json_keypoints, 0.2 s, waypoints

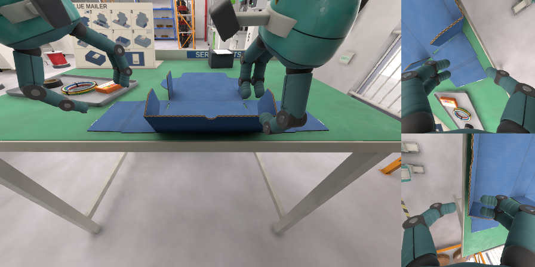R 385 -90 87, 29 0 -96, 95 11 29, 40, tips 0 -29 129, 12 28 131, -12 28 131. L 425 178 96, 25 -15 -96, -77 57 -29, 62, tips 0 40 139, 12 -39 140, -12 -39 140. Base. Head 0 40. Camera 192 0 196, 77 0 -64, 0 -100 0
{"right": {"points": [350.2, -90.6, 202.1, 356.5, -93.5, 78.7, 413.4, -87.2, 95.9], "thumb": [0.0, -28.8, 129.5], "index": [11.5, 28.1, 130.5], "middle": [-11.5, 28.0, 130.5]}, "left": {"points": [395.1, 195.3, 210.9, 393.3, 201.3, 84.2, 456.6, 154.0, 107.8], "thumb": [0.0, 40.2, 138.7], "index": [11.5, -39.5, 140.0], "middle": [-11.5, -39.4, 140.0]}, "base": [0.0, 0.0, 0.000], "head": [0.002, 0.697]}

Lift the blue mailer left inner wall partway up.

{"right": {"points": [347.9, -47.3, 199.1, 359.2, -48.4, 77.0, 407.5, -46.4, 91.9], "thumb": [0.0, -24.7, 129.7], "index": [11.5, 23.5, 130.8], "middle": [-11.5, 23.7, 130.7]}, "left": {"points": [391.2, 229.4, 187.5, 398.4, 225.1, 60.8, 463.0, 184.7, 92.9], "thumb": [0.0, 40.4, 138.9], "index": [11.5, -39.3, 140.1], "middle": [-11.5, -38.7, 139.4]}, "base": [0.2, 0.0, 0.000], "head": [0.004, 0.697]}
